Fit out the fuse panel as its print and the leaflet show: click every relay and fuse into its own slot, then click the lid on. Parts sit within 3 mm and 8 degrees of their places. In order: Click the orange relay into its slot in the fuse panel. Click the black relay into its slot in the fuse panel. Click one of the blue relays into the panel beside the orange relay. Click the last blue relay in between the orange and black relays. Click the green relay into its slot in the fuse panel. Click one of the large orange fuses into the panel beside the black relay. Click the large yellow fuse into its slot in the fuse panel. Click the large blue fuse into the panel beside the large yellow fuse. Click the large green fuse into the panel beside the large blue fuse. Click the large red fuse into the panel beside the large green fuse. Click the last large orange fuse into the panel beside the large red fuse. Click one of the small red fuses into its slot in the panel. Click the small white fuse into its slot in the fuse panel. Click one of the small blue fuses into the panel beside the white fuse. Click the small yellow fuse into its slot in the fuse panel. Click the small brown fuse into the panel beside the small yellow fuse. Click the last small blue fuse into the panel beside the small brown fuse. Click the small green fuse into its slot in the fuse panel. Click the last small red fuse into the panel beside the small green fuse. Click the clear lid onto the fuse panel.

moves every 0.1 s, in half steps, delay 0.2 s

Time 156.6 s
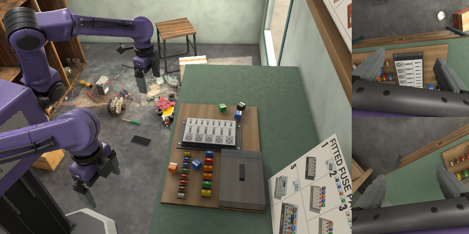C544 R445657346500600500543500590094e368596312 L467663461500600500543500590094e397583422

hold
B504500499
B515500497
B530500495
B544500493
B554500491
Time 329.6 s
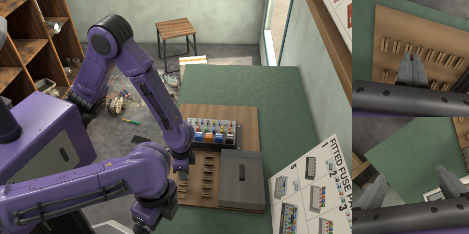C544 R482657320500600500548500588094e404596291 L494712392500600500504500600004e455587412

L510472583502450501500
L511482587502450501500
L513488588502450501500
L513492588502450501500
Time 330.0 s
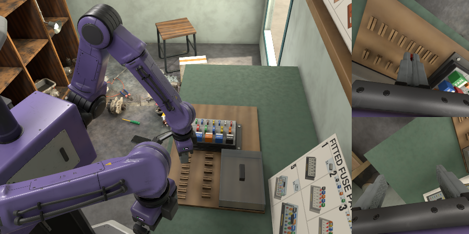C544 R482657320500600500548500588094e404596291 L495705403500600499478501598004e448582418

L512496590503450499500
L512498590503450499500
L514500591501450498500
L514500591500450500500
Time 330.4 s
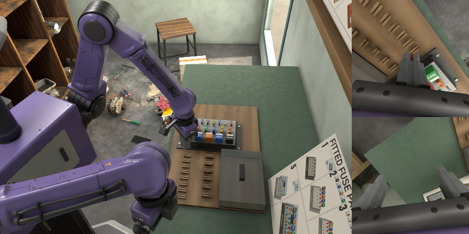C544 R482657320500600500548500588094e404596291 L497704419500600499448500585004e447582422

L512500590500450500500e514506528
L512500590502450501500e515506526
L512500590502450501500
L512502590502450501500
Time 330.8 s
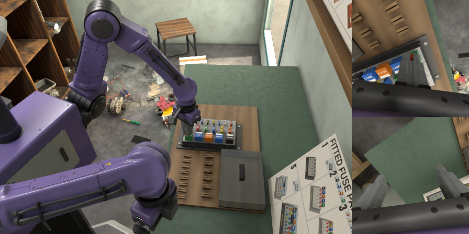C544 R482657320500600500548500588094e404596291 L500704435500600499425501566004e448582426

L512504590503450499500
L512512585503450499500
L509522580501452498500
L508534564500458500500
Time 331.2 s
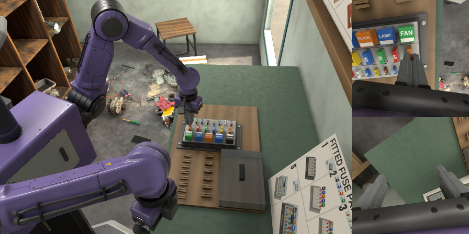C544 R482657320500600500548500588094e404596291 L502704450500600499409500542004e452584430

L506540542500468500500
L502538520502480501500
L501528507
L500518500
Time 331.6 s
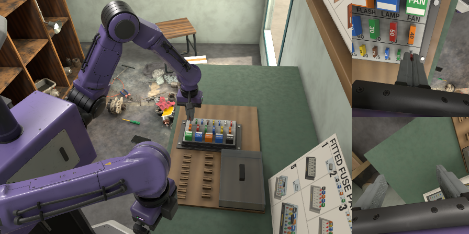C544 R482657320500600500548500588094e404596291 L503710460500600499402500519004e457588435

L498512499
L500512500
L500516500
L500516500
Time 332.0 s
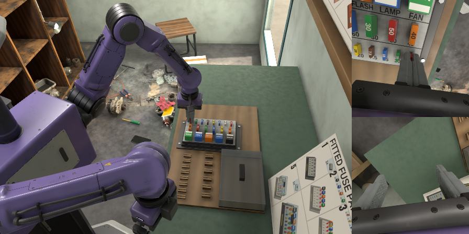C544 R482657320500600500548500588094e404596291 L503713460500600500401500517004e460590435

hold
hold
hold
L500518500
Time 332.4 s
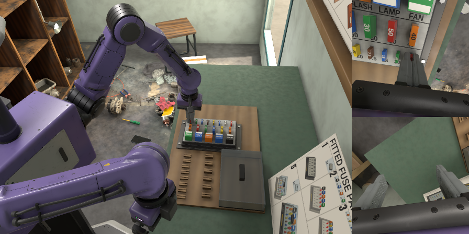C544 R482657320500600500548500588094e404596291 L503713460500600500401500517004e461591435

L500520500
L500520500
hold
hold
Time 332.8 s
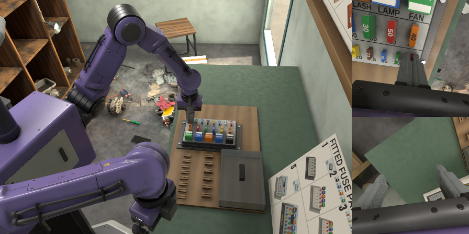C544 R482657320500600500548500588094e404596291 L503714460500600500401500517004e462591436

L500508500
L500500500
L500498500
hold
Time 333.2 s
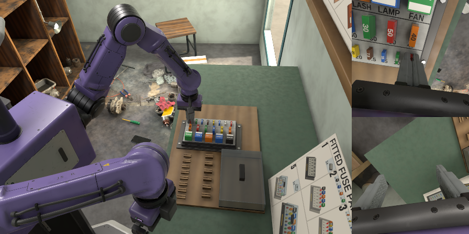C544 R482657320500600500548500588094e404596291 L503714460500600500401500517004e462591436

hold
hold
L500498500500500500510
hold
hold
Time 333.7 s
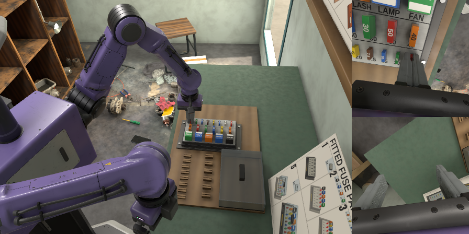C544 R482657320500600500548500588094e404596291 L503714460500600500401500517004e461591436

hold
L500490500
L500476500
L500466500
L500466500
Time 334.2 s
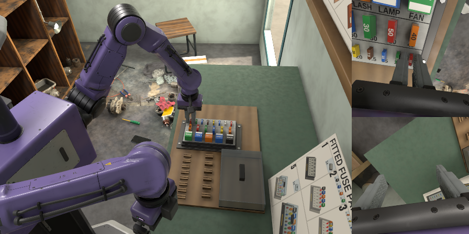C544 R482657320500600500548500588094e404596291 L503714460500600500401500517014e461591435

L498474499
hold
hold
hold
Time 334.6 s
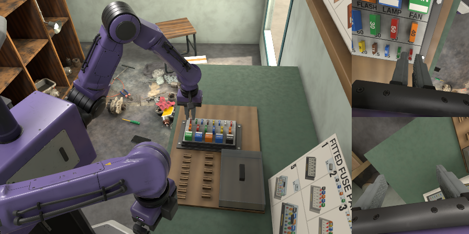C544 R482657320500600500548500588094e404596291 L503708460500600500401500517014e458588434

hold
L510494481500500500520
L523488462
L538486436
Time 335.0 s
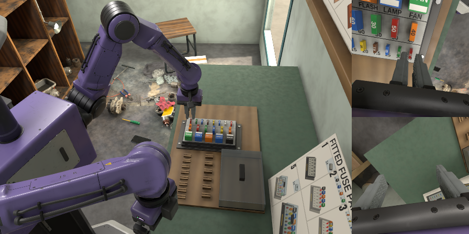C544 R482657320500600500548500588094e404596291 L503708460500600500401500517017e457588433

L550490417500498500500
L560494400
L567496389
L569498384
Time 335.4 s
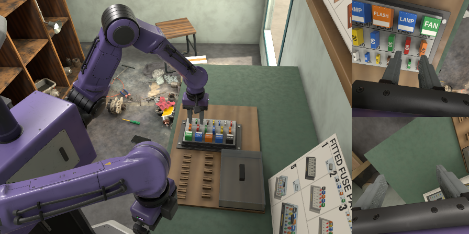C544 R482657320500600500548500588094e404596291 L510706450500600500401500516034e459588428

L568498381
L569498379499498497500
L571496380
L571496380
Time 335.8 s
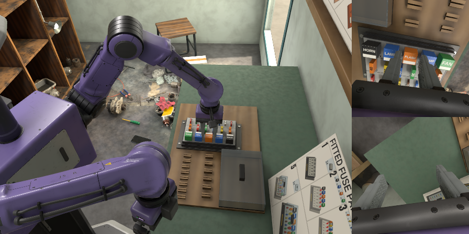C544 R482657320500600500548500588094e404596291 L520705433499600500401499516034e463591416

L570496382498498499500
L566498387
L562498394
L555498406
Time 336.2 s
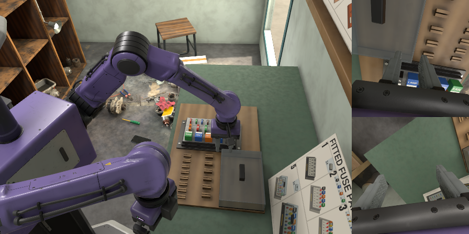C544 R482657320500600500548500588094e404596291 L533705410500600500401500515034e467597406

L547498420
L534504441
L524508460
L513508479
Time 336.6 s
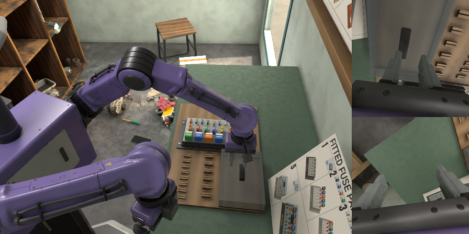C544 R482657320500600500548500588094e404596291 L542704395500600500401500514034e471604399

hold
hold
L500500500500498500500
hold
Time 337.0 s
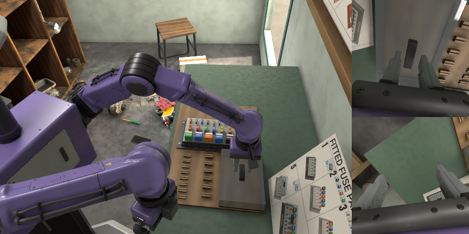C544 R482657320500600500548500588094e404596291 L544706391500600500401500514034e473607397

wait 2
L500514500500502500500
L500526500
L500532500
L500528500
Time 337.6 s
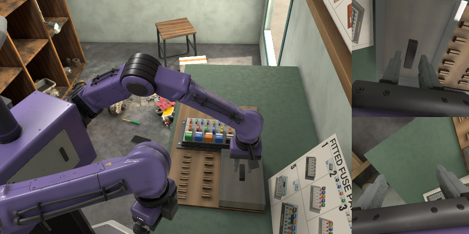C544 R482657320500600500548500588094e404596291 L545706391500600500401500514034e473608397

L500518500
hold
hold
hold
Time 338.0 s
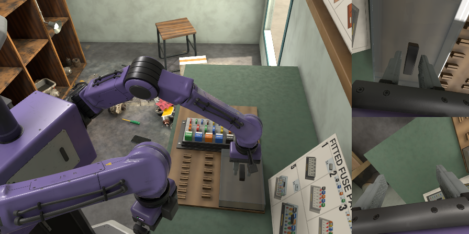C544 R482657320500600500548500588094e404596291 L545711391500600500401500514034e475610397

L500500500500500500466
hold
hold
hold
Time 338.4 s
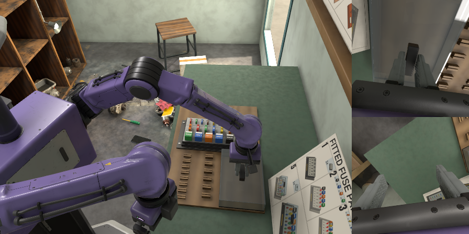C544 R482657320500600500548500588094e404596291 L545711391500600500401500514018e475610397

hold
L500498500
L500494500
L500476500500506500500
L499452502500514500500
L496430505500528500500
L493418512500538500500
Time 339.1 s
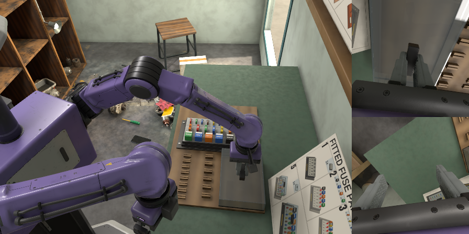C544 R483657320500600500548500588094e404596291 L545710391500600500401500516018e474610397

L489416521500544500500
L487418531500546500500
L482426542500548500500
L478436552500548500500
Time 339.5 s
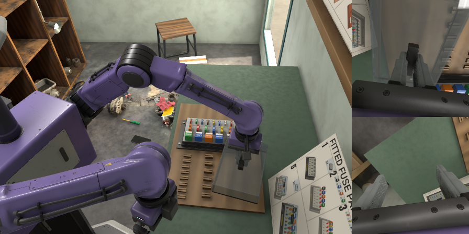C544 R482657320500600500548500588094e404596291 L544696393500600500407500537018e470603401

L474446561502548501500
L471456568502548501500
L471468574502548501500
L469478578499548502500
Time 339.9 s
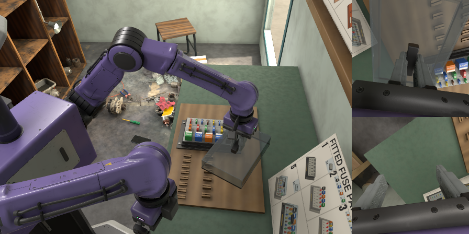C544 R482657320500600500548500588094e404596291 L540686402501600500421501562018e465595408

L466486579499548502500
L466490579499548502500
L466496579500548500500
L466500579500546500500
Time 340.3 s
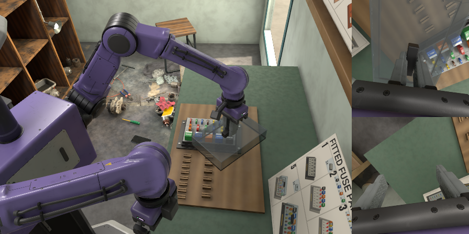C544 R482657320500600500548500588094e404596291 L535682415500600500442500582018e461589418

L466506579502546501500
L466510579502548501500
L467516577500548500500
L468524575500548500500e485500546
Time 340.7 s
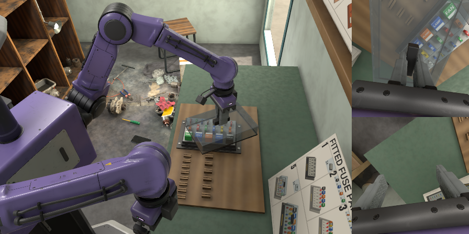C544 R482657320500600500548500588094e404596291 L529683429500600500467500594018e456587429

L470534570500548500500e494502525
L473546563502546501500e506506507
L480558546502544501500e518512503
L485566531502540501500e527518509
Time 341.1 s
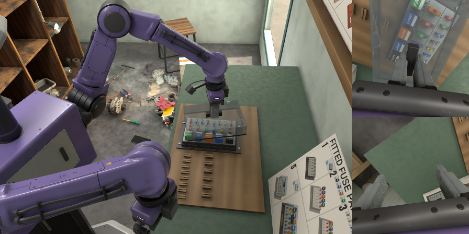C544 R482657320500600500548500588094e404596291 L524687441500600499495501600018e454586438

L493562517500528500500e528520510
L497552507e525518508
L497532501
L498514499
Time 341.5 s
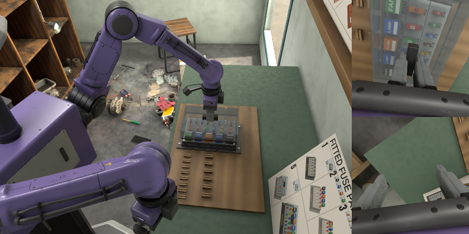C544 R482657320500600500548500588094e404596291 L522698447500600500516500599018e457589439

hold
hold
hold
hold
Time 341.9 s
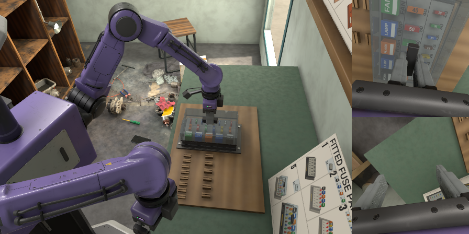C544 R482657320500600500548500588094e404596291 L522701447500600500517500599018e459591440

L500502500
L499504497
L499510497
L498516499
L498522499
L498526499
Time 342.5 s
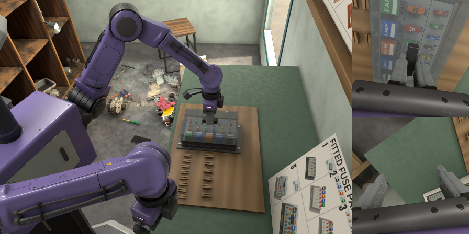C544 R482657320500600500548500588094e404596291 L522702446500600500517500599018e460591440

L500528500
L500526500
L499526502
hold
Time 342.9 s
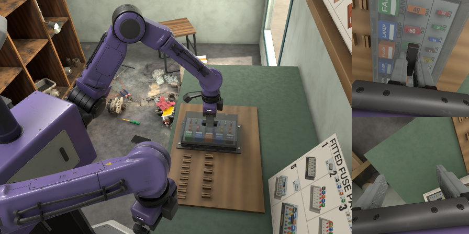C544 R482657320500600500548500588094e404596291 L522706446500600500517500599018e462592440

L497526501
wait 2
L497510501
L497496501
L497494501
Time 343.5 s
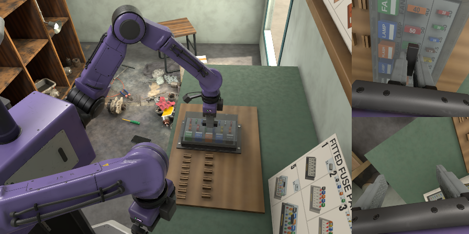C544 R482657320500600500548500588094e404596291 L522706446500600500517500599018e463593440

hold
hold
hold
hold
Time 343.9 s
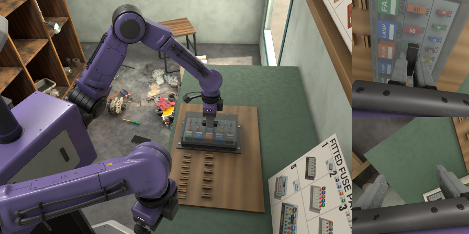C544 R483657320500600500548500588094e404596291 L522706446500600500517500599018e462592440

L498494499499500502540
L498494499499500502540
L498494499499500502534
hold
L500498500
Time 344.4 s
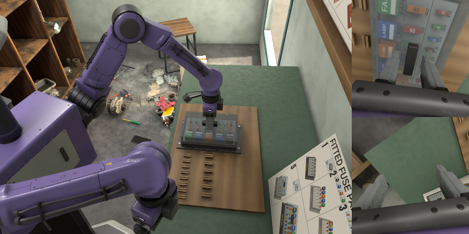C544 R482657320500600500548500588094e404596291 L522705446500600500517500599042e462592440

L500480500
L500456500
L492428499
L482410497e446460468
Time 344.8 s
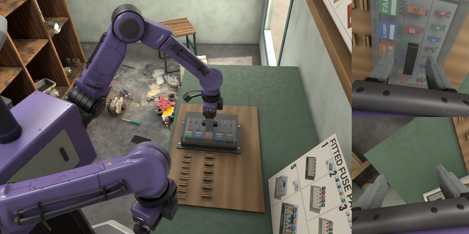C544 R482657320500600500548500588094e404596291 L522704446499600500517500599061e461592440

L465402491e436452442
L451406488e429452422
L443424487e432460425
L443444487e440470436
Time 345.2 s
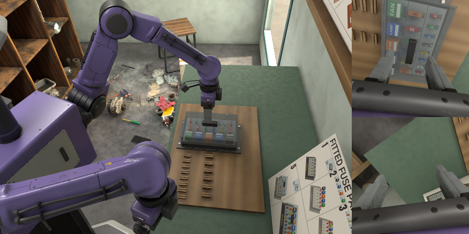C544 R482657320500600500548500588094e404596291 L519691446500600500517500599061e453586436

L460470492
hold
L494498499
hold
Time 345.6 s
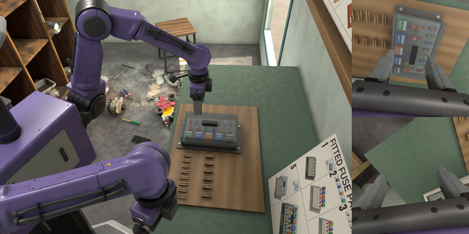C544 R482657320500600500548500588094e404596291 L510680444500600500517500599061e442580425

hold
hold
hold
hold
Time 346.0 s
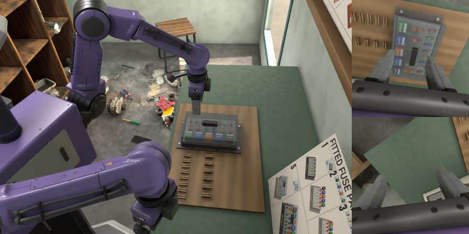C544 R482657320500600500548500588094e404596291 L510680444500600500517500599061e442580424

hold
hold
hold
hold
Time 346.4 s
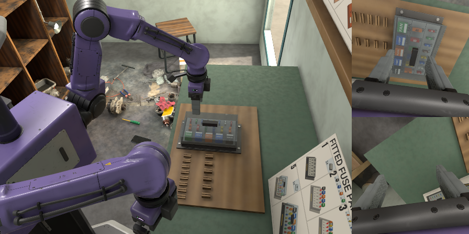C544 R482657320500600500548500588094e404596291 L510680444500600500517500599061e442580424

hold
hold
hold
hold
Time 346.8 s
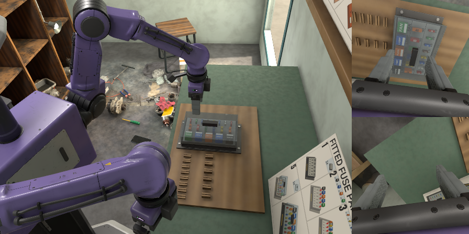C544 R482657320500600500548500588094e404596291 L510680444500600500517500599061e442580424

done
